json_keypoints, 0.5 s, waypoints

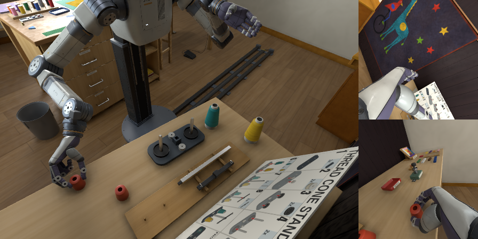R 422 -648 28, 75 -13 -64, -17 -99 0, 26, tips 15 25 124, 24 66 125, 6 67 125, -10 40 63, -21 39 57. L 544 23 348, 62 -78 -2, -76 -61 22, 96, tips 15 12 123, 21 -106 124, 4 -106 125, -13 -107 122, -28 -104 102. Base. Camera 837 -660 601, -44 53 -73, 76 65 2
{"right": {"points": [331.5, -632.5, 104.9, 425.8, -625.7, 27.6, 418.0, -671.1, 27.8], "thumb": [15.3, 25.4, 123.5], "index": [23.6, 65.9, 125.0], "middle": [5.9, 67.1, 124.8], "ring": [-9.8, 40.4, 63.2], "little": [-21.1, 39.0, 57.2]}, "left": {"points": [469.3, 116.8, 350.9, 499.8, -12.5, 361.2, 588.0, 58.3, 335.5], "thumb": [15.0, 12.0, 123.1], "index": [21.1, -105.6, 124.2], "middle": [4.0, -106.2, 125.3], "ring": [-12.6, -106.9, 121.5], "little": [-28.2, -104.4, 102.2]}, "base": [0.0, 0.0, 0.000]}

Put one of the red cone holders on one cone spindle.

{"right": {"points": [335.8, -622.2, 140.0, 428.9, -622.7, 62.6, 423.6, -653.4, 62.7], "thumb": [16.4, 43.6, 118.6], "index": [22.3, 56.3, 122.3], "middle": [5.9, 58.1, 121.8], "ring": [-9.7, 40.4, 58.5], "little": [-20.9, 39.6, 53.6]}, "left": {"points": [469.4, 117.2, 350.9, 500.0, -12.1, 361.3, 588.2, 58.7, 335.5]}, "base": [-0.1, 0.7, 0.000]}
